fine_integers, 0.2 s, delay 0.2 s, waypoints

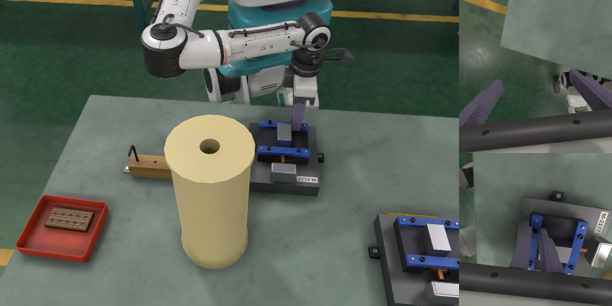R 353 -85 89, 1 0 -100, 91 -42 1, 15. L 397 362 294, 0 0 -100, 0 -100 0, 128. Base. Camera 952 -484 790, -61 22 -76, 34 94 0
35300,-8474,8875,26489,16828,90,1531,39689,36211,29436,31413,24,19,12800,0,0,0

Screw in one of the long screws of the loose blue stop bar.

37107,-7601,8812,26590,16829,-26,1533,39735,36260,29321,31416,24,7,12800,-18,13,0
